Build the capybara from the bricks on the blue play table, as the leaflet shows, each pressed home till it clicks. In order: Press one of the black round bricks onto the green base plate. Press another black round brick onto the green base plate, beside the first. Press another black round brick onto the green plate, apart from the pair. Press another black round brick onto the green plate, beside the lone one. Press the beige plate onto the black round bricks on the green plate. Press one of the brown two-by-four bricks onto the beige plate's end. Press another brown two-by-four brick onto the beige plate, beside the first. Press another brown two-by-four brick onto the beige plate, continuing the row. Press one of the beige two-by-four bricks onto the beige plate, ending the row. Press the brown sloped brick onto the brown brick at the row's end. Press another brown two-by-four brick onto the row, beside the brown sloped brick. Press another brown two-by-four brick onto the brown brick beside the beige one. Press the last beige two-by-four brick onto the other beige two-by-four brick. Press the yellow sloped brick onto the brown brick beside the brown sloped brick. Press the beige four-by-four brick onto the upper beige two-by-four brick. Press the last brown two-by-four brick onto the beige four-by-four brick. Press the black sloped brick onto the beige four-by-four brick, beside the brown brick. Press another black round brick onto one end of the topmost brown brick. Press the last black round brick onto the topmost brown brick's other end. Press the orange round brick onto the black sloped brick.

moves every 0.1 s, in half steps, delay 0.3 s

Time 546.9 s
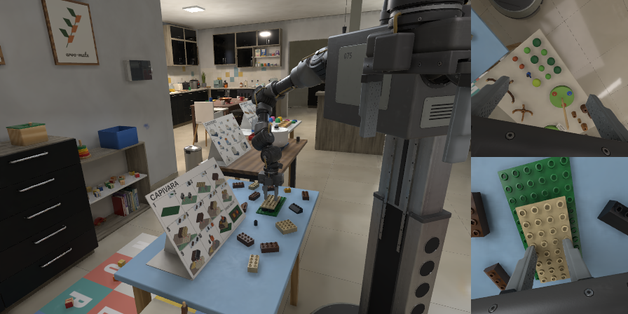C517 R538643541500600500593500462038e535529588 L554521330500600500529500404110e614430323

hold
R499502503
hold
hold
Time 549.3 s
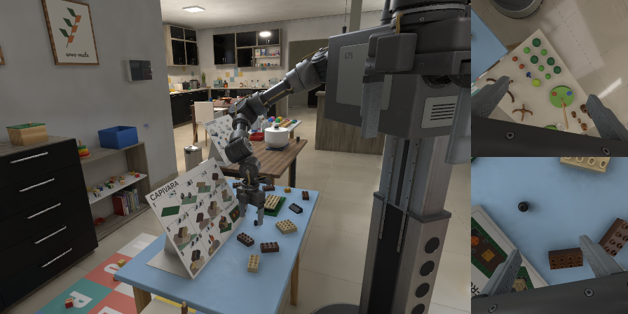C517 R511638484500600500570500429083e507541541 L554522330500600500529500404110e614430323

R494512487
R497506497
hold
hold
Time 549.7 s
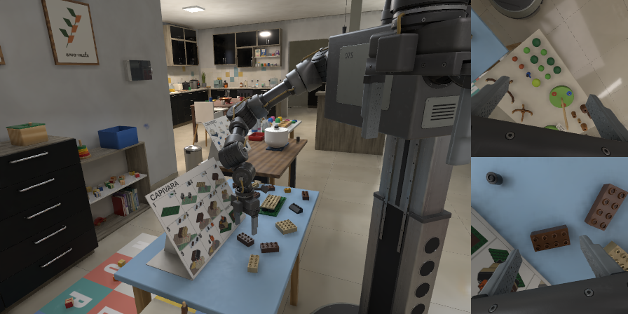C517 R507640473500600500565500424083e506543528 L554522330500600500529500404110e614430323

hold
R502500499500502500500
R500510500
R500530500e507510491
R500544500e510516487
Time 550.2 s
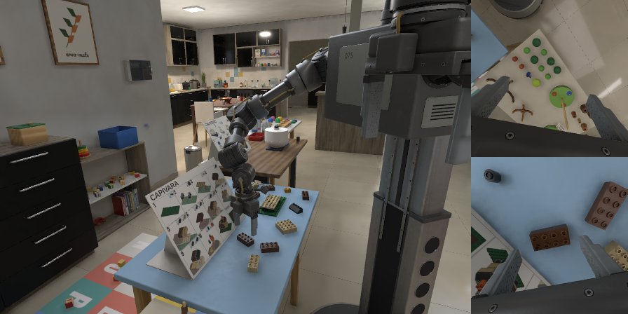C517 R506640473500600500565500424083e506543528 L554522330500600500529500404110e614430323

R499544498
R500534500
R500522500
R500512500
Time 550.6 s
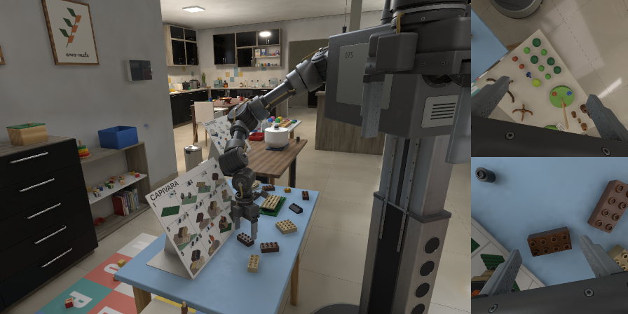C517 R506647473500600500565500424083e508546525 L554522330500600500529500404110e614430323

R500506500
hold
hold
R500500500501500502460
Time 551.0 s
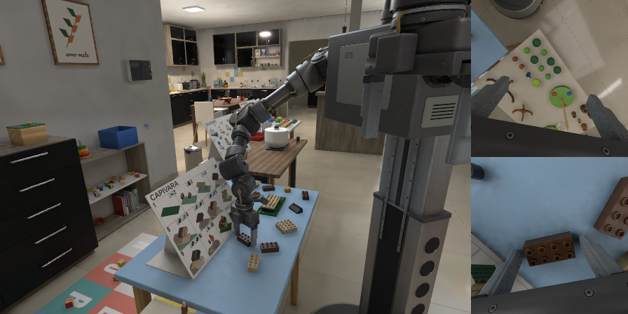C517 R506651473500600500565500424083e509548525 L554522330500600500529500404110e614430323

R501500502501500502460
R503500501500500500460
R501500502500500500460
R500500500500500500490
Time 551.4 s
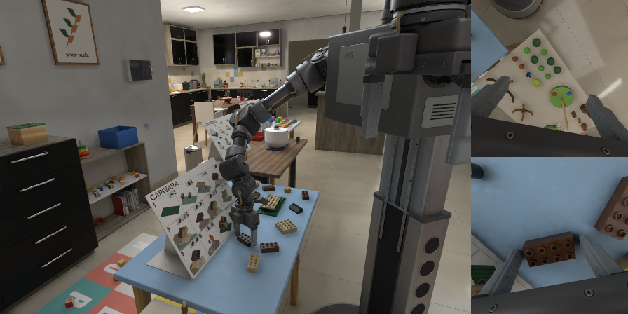C517 R506651473500600500565501424081e509548524 L554522330500600500529500404110e614430323

R500500500500500500490
R500486500500500500490
R500464500
R503446507500498500500
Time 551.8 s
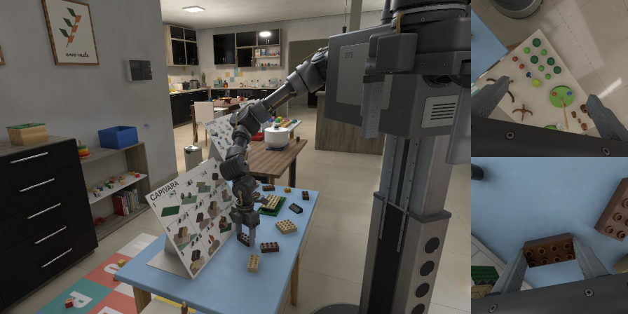C517 R506651473500600500565500424062e509548525 L554522330500600500529500404110e614430323

R509440522500494500500
R519440544500490500500
R530438565499486498500e491460569
R537444580499482498500e496458578
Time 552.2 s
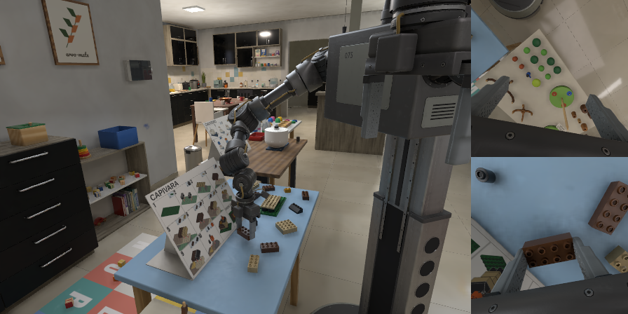C517 R507641475499600500566501425062e507544529 L554522330500600500529500404110e614430323

R541456589502478499500
R544478592502478499500
R545502594499478498500
R545518594499478498500
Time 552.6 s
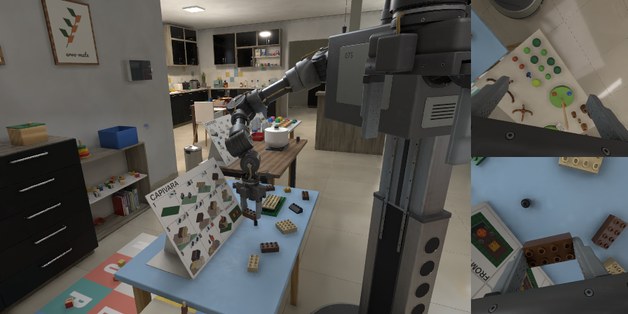C517 R514630490499600500575501434062e506536546 L554522330500600500529500404110e614430323

R543524595500478500500
R545522594500478500500
R542516588500478500500
R536510578500482500500
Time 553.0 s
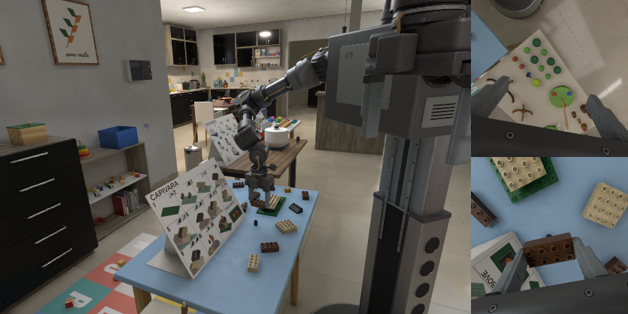C517 R524632510500600500585500447062e515534565 L554522330500600500529500404110e614430323

R530510563500486500500
R521516543500490500500
R509526520500494500500
R502526506e501508497
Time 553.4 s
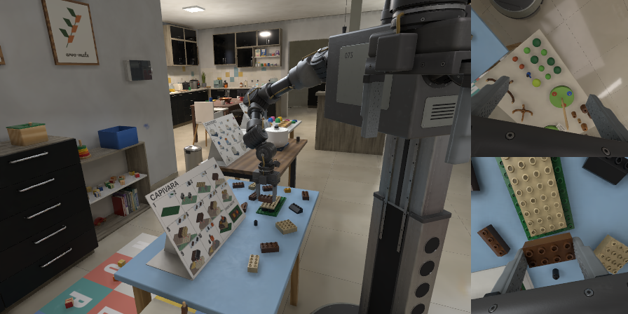C517 R532635527500600500591500459062e526531580 L554522330500600500529500404110e614430323

hold
hold
hold
hold
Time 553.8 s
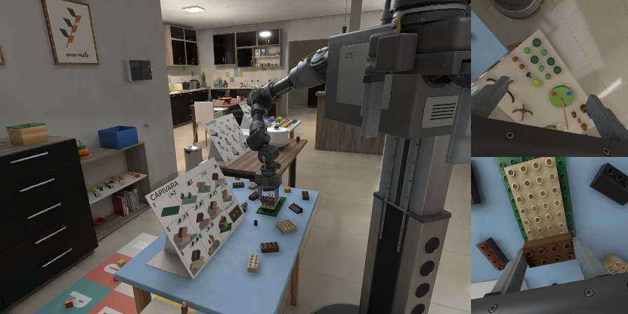C517 R533639529500600500592500462062e528532581 L554522330500600500529500404110e614430323

hold
hold
hold
R502498499
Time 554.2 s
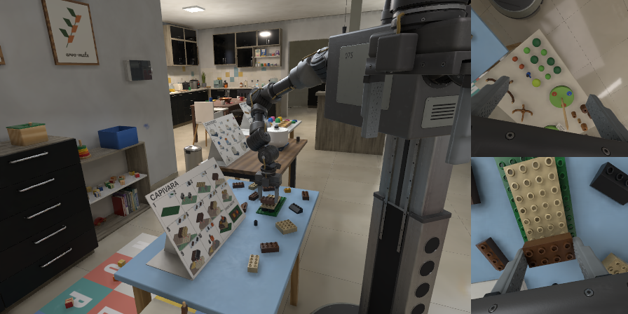C517 R533639529500600500592500462062e528532581 L554522330500600500529500404110e614430323

hold
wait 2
R498510501
R498518501
R498518501
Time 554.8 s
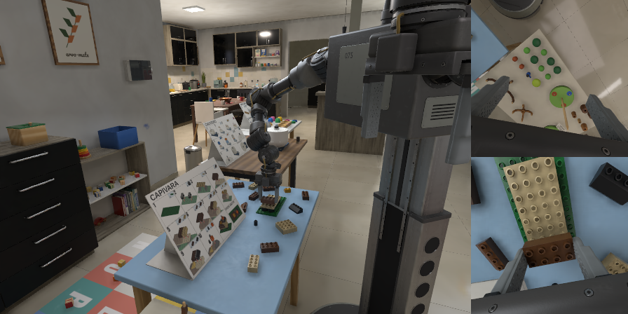C517 R534639529500600500592500462062e528532581 L554522330500600500529500404110e614430323

R500512500
R502512499
R502514499
R500516500
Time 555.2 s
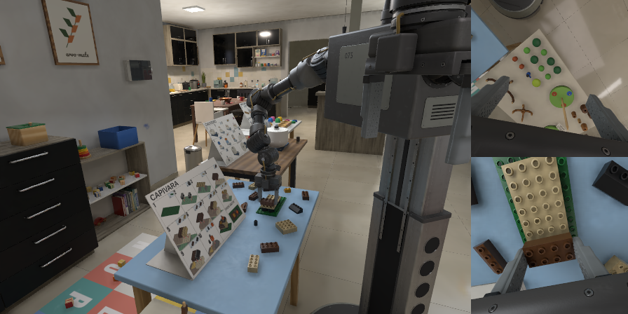C517 R533642529500600500592500462062e528534580 L554522330500600500529500404110e614430323

R500520500
R500524500
R500522500
hold
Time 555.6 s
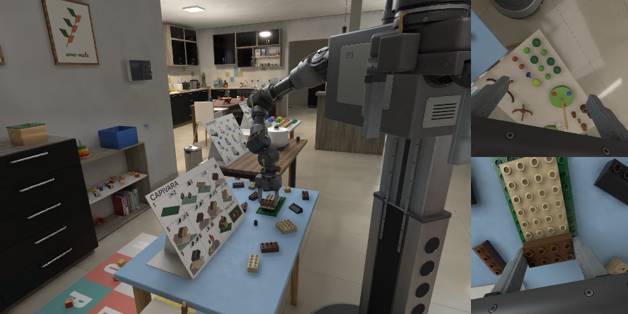C517 R533643529499600500592501462062e528534580 L555522329500600500529500404110e614430323

hold
R502512499
R503504501
R501502502
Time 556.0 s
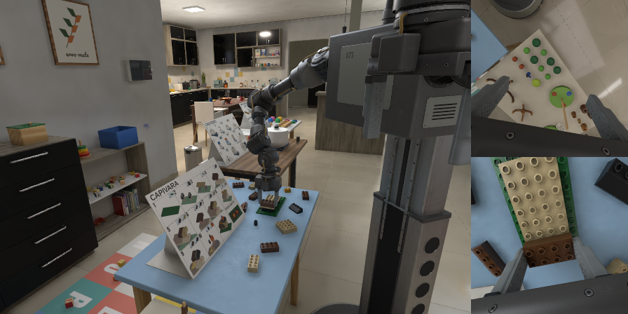C517 R533643529499600500592501462062e528534580 L555522329500600500529500404110e614430323

hold
R502500499
hold
hold
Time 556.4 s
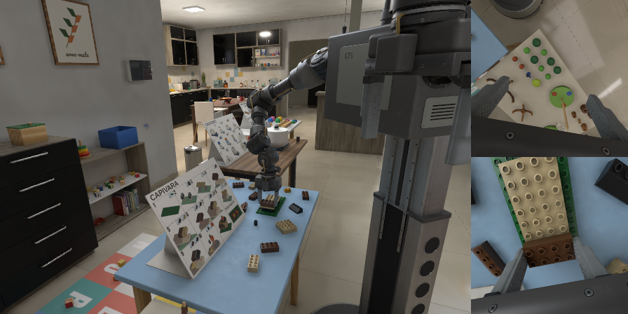C517 R533643529500600500592501462062e528534580 L554522330500600500529500404110e614431323

hold
R500502500500500500512
hold
hold
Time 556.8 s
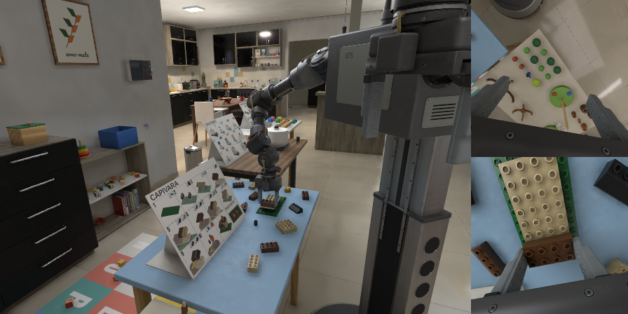C517 R533643529500600500592500462062e528534580 L554522330500600500529500404110e614430323

hold
R500496500
R500476500
R499458498
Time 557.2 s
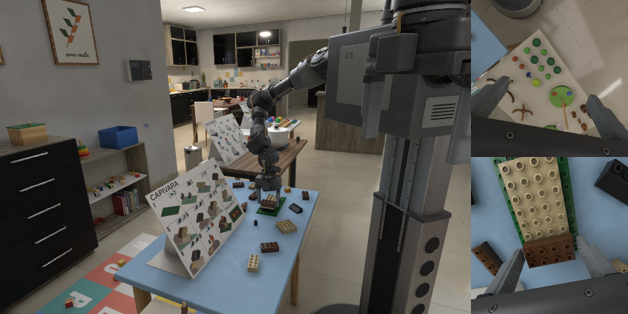C517 R533643529500600500592500462074e528535580 L554522330500600500529500404110e614430323

R498460481500496500500
R497476462500492500500
R493492433500486500500e457520440
R494504411500482500509
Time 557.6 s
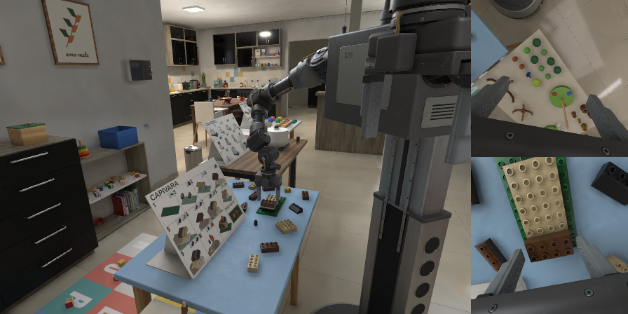C517 R533638529500600500592500462074e527532581 L554522330500600500529500404110e614430323

R491506399500480500500
R495502398502480499500
R495500398502480499500
R495502398500478500500e461522388
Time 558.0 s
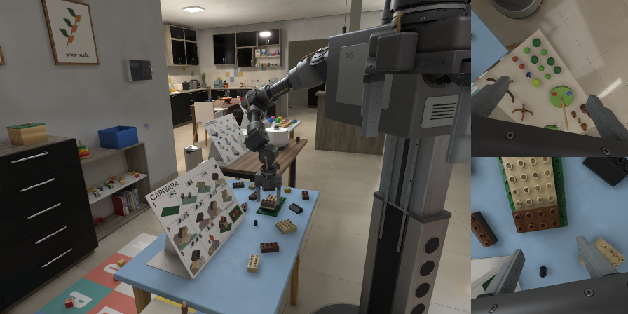C517 R532636514499600500596500472075e518538565 L554522330500600500529500404110e614430323

R493504398500478500500
R493506398500480500500
R493506398500480500500
R494504400500480500500
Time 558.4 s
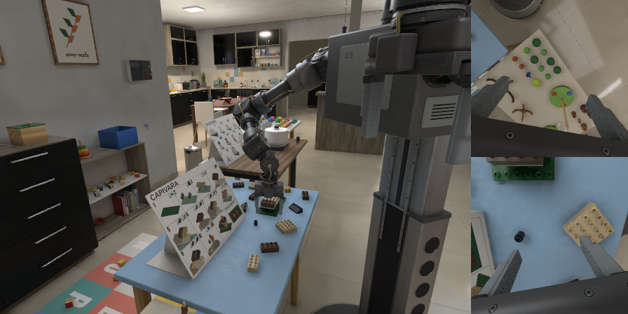C517 R531637495500600500599500486083e511542548 L554522330500600500529500404110e614430323

R495500408500482500500
R496498419500484500500
R498506444500488500500
R497514468
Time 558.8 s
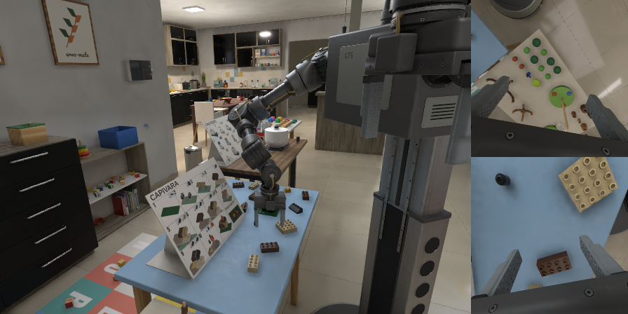C517 R529638471500600500600500502083e507546521 L554522330500600500529500404110e614430323

R499512487500498500500
hold
hold
hold
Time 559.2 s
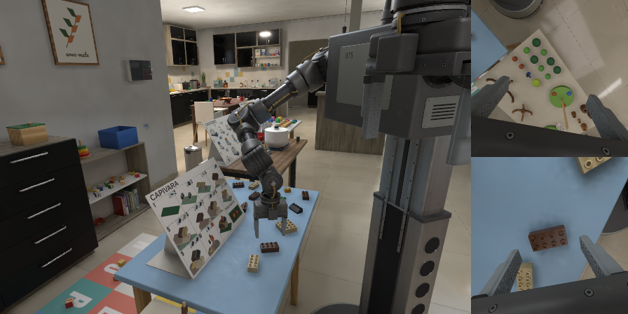C517 R528640460500600500600500509083e508547513 L554522330500600500529500404110e614430323

R500522500e504506500
R498544501498500501500e511516500
R498548501
R498540501
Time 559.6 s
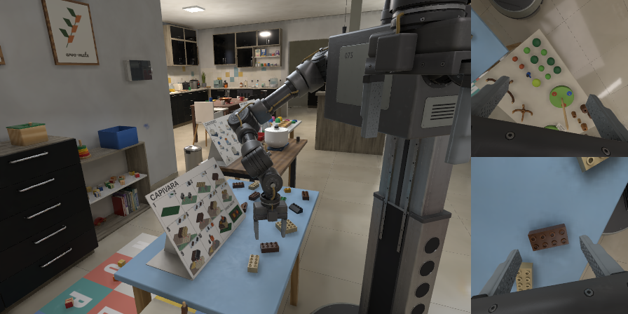C517 R528640460500600500600500509083e508547512 L554522330500600500529500404110e614430323

R500528500
R500518500
R500508500
hold
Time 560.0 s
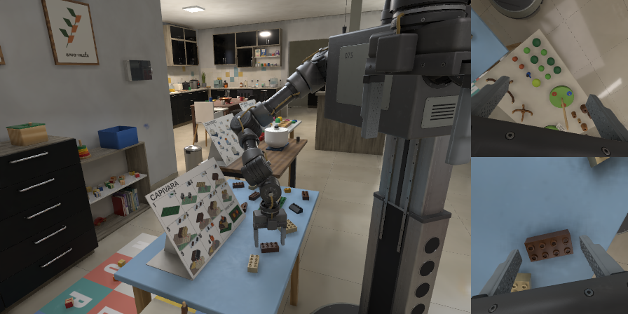C517 R528650460500600500600500510083e511551512 L554522330500600500529500404110e614430323

hold
R500500500500500500460
R500500500500500500460
R500500500500500500460
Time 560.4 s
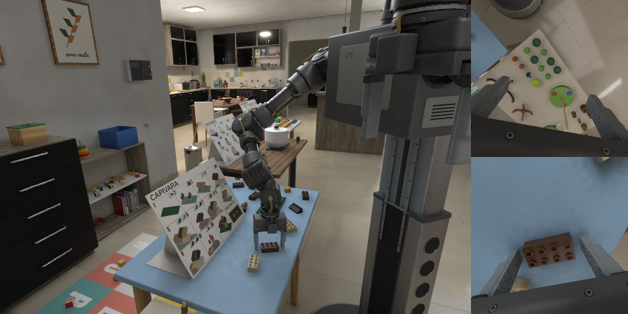C517 R528651460500600500600500510083e511552512 L554522330500600500529500404110e614430323

R500498500500500500460
R500498500500500500490
R500500500500500500490
R500496500500500500490
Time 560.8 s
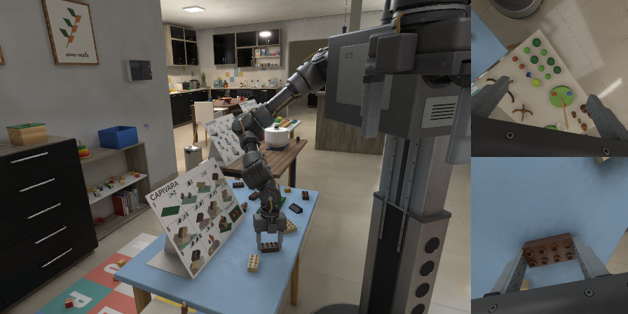C517 R528651460500600500600500510062e511552512 L554522330500600500529500404110e614430323

R500476500
R500454504
R502442519500502500500
R506440539500506500500
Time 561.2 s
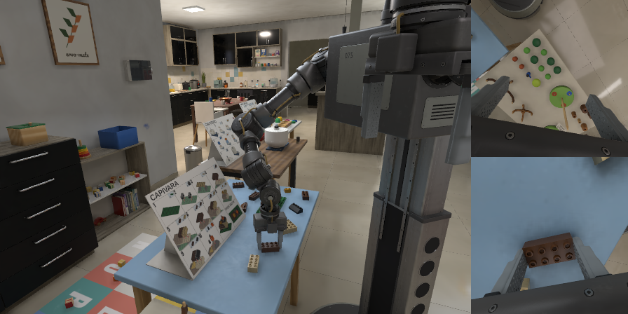C517 R528649460500600500600500510062e511551512 L554522330500600500529500404110e614430323

R507438562500512500500
R510440583502514499500e474452566
R510448594502516499500e474444572
R511460602502518499500e487454586
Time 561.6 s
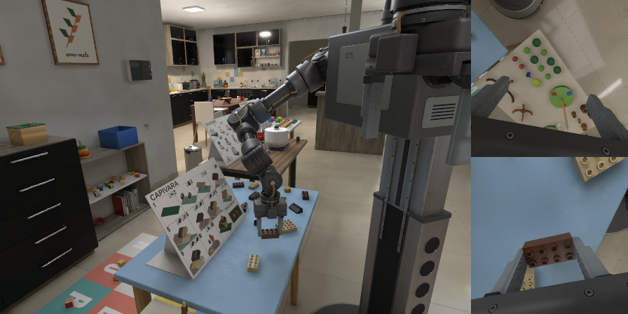C517 R529636468499600499600501505062e507545521 L554522330500600500529500404110e614430323

R513480606501520497500e508474603
R513498610499520498500e526484617
R513512610500520500500e546498626
R513520610500520500500
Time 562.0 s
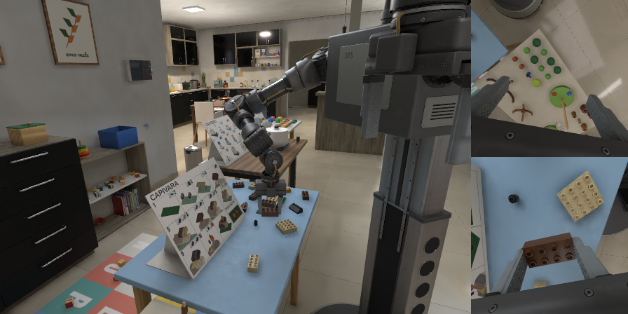C517 R531628488500600500600500492062e504536539 L554522330500600500529500404110e614430323

R512514608500520500500
R512504608500518500500
R511504606500518500500
R511506602500518500500
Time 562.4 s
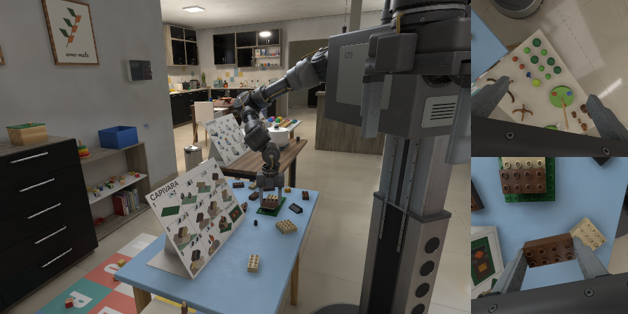C517 R533631509500600500598500479062e512536559 L554522330500600500529500404110e614430323

R509508586498516501500
R507510567498512501500
R504520540500508500500
R502526514
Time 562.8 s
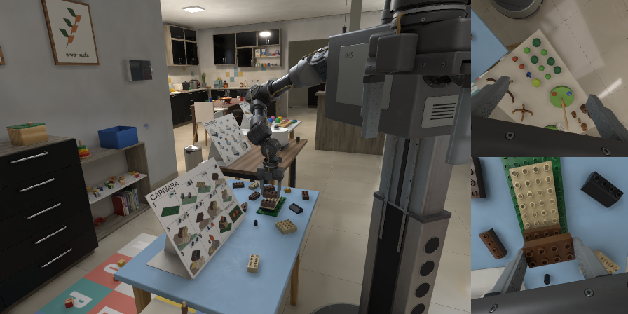C517 R536632530500600500594500467062e527529582 L554522330500600500529500404110e614430323

R499520503
R499508498
hold
hold
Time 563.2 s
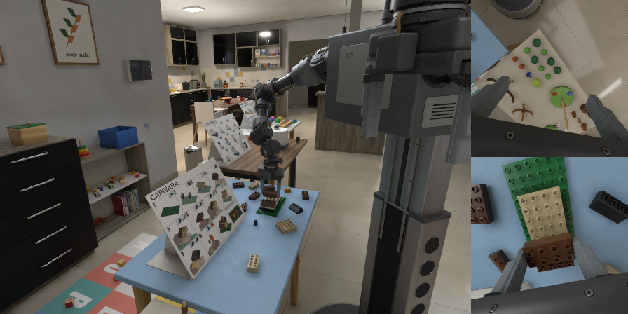C517 R537636537500600500592500462062e533527588 L554522330500600500529500404110e614430323

R502510499
R499522498
R498526496e493514488
R498522496e493512488
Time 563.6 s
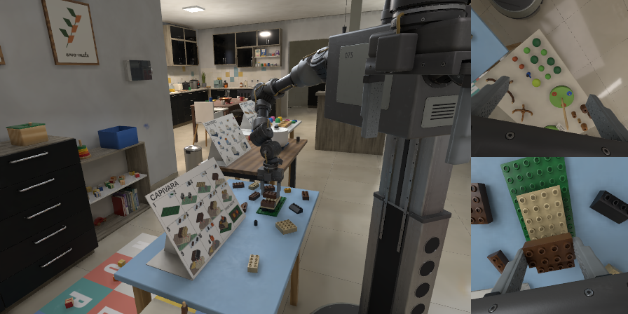C517 R537637537500600500592500462062e533527588 L554522330500600500529500404110e614430323

R498514496e497508493
R502512499e498506496
R503512501
R501514502
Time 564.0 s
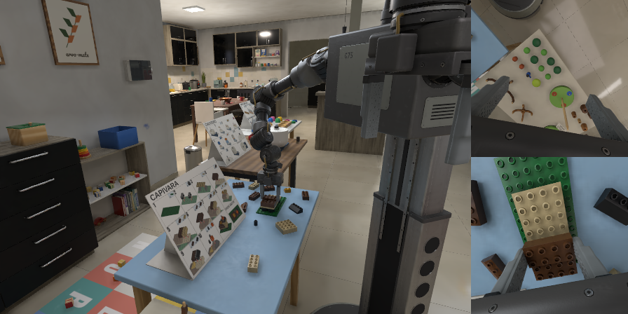C517 R536642537500600500592500462062e532530586 L554522330500600500529500404110e614430323

R501516502
R501520502
R501524502
R501522502
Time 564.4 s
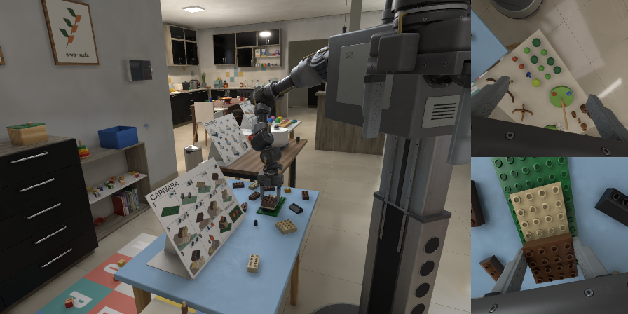C517 R536643537499600500592501462062e532531585 L554522329500600500529500404110e614430323

hold
R501520502
R501512502
R501504502
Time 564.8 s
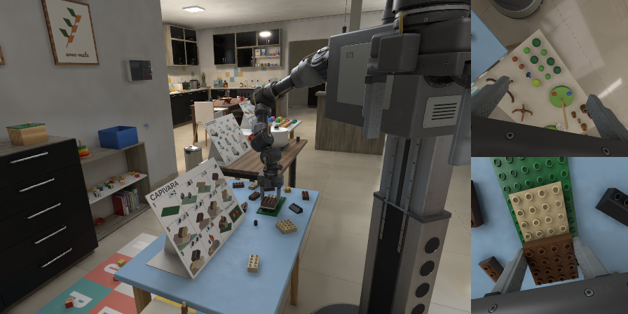C517 R536643537500600500592500462062e532531585 L555522329500600500529500404110e614430323

R501502502
hold
hold
hold
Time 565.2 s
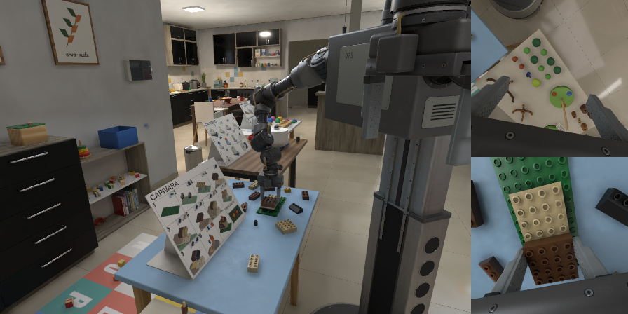C517 R536643537500600500592500462062e532531585 L554522330500600500529500404110e614431323

R500502500500500500512
hold
hold
hold
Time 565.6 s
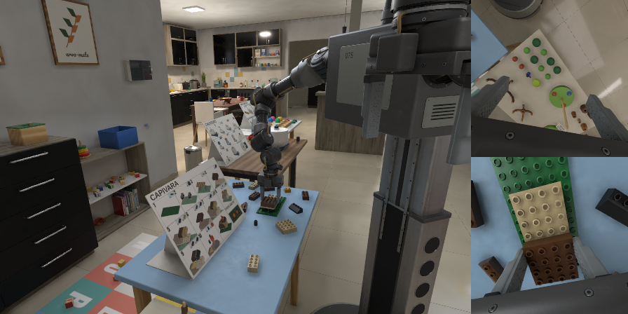C517 R537643537500600500593500462063e532531585 L554522330500600500529500404110e614430323

R500494500
R500474500
R497456503
R489458520500496500500
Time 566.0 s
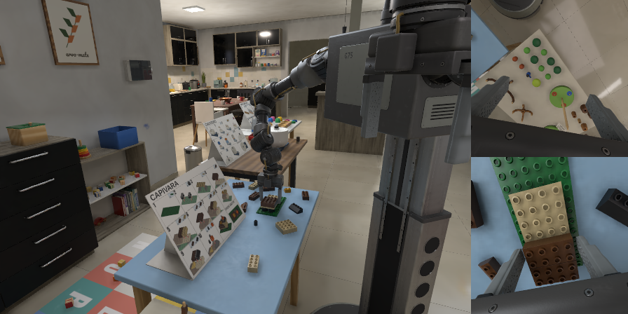C517 R537643537500600500593500462074e532531585 L554522330500600500529500404110e614430323

R477472538500490500509
R462486564500484500500
R451496584500480500500
R446502593500478500500
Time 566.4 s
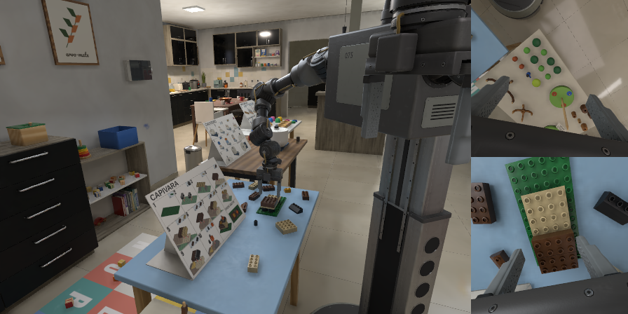C517 R534635541499600500594500465074e534524590 L554522330500600500529500404110e614430323

R445502595500478500500
R443502594500478500500
R445504594500478500500
R446508593500478500500e499488503
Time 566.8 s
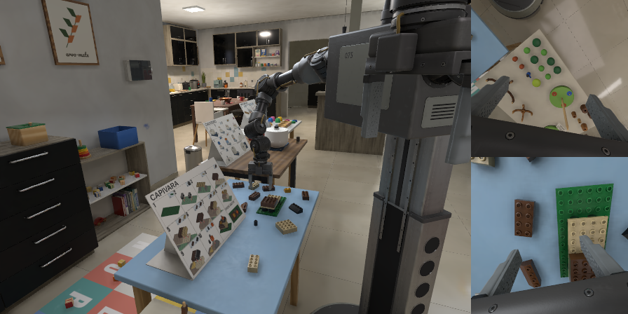C517 R523635560500600500598500480083e540517596 L554522330500600500529500404110e614430323

R446510593500478500500
R444508592501478502500
R446508593503478501500
R450504587503480501500
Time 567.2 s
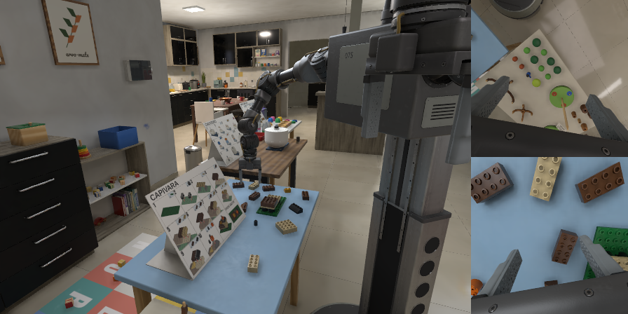C517 R512637580500600499600500497083e540514597 L554522330500600500529500404110e614430323

R456502575500482500500
R468508553500488500500
R481516532501492502500
R492512512
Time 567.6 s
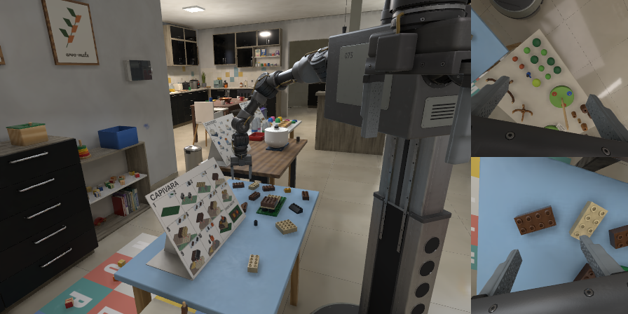C517 R501638598500600499599500512083e537517595 L554522330500600500529500404110e614430323

hold
hold
hold
R499522498502500499500
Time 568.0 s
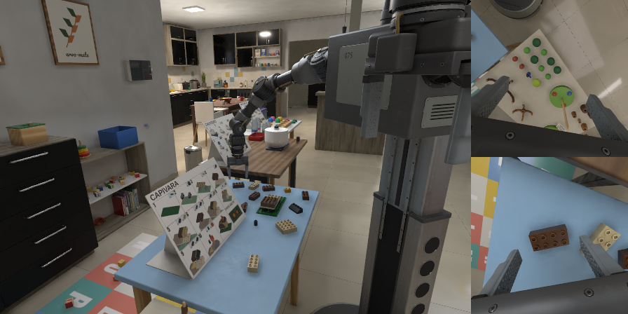C517 R499640602500600499599500515083e536519593 L554522330500600500529500404110e614430323

R499544498
R500550496
R500540500
R499528498
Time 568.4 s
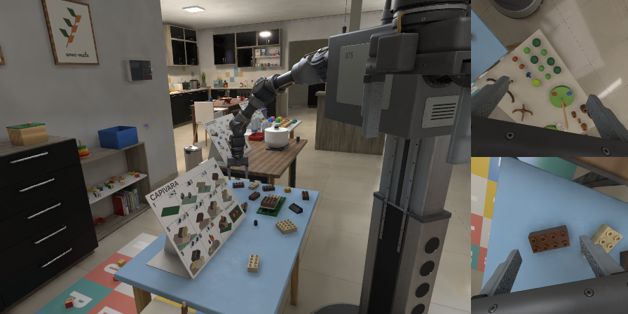C517 R499644602500600500599500515083e534523590 L554522330500600500529500404110e614430323

R502516499
R500508500
hold
R500500500
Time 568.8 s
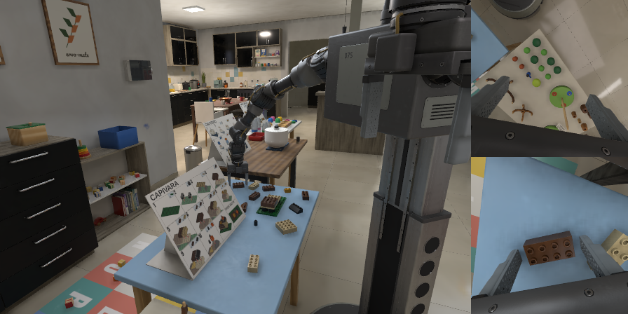C517 R499651602500600500599500515083e533529587 L554522330500600500529500404110e614430323

R500500500500500500460
R500500500500500500460
R500500500500500500460
R500498500500500500460
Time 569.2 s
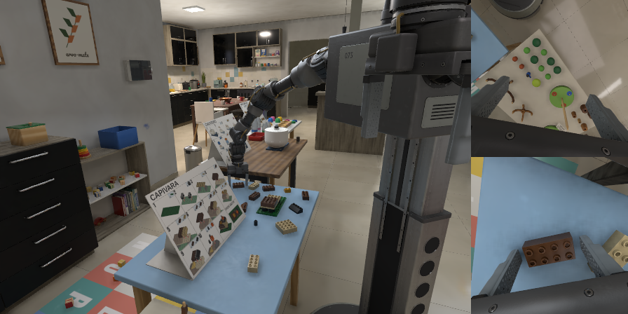C517 R499651602500600500599500515083e533530586 L554522330500600500529500404110e614430323

R500494500500500500490
R500474500500500500490
R503452497500502500490
R514438483500506500500e514436538
